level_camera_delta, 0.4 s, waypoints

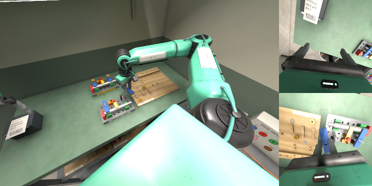R -75 433 419, 0 100 0, -66 0 -75, 23. L -510 341 162, 0 100 0, 77 0 64, 110. Base. Head -40 48. Camera 1434, 0 75 66, 100 0 0

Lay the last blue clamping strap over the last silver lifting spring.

R470507473500541500477 L500500500500500500500 B500500500
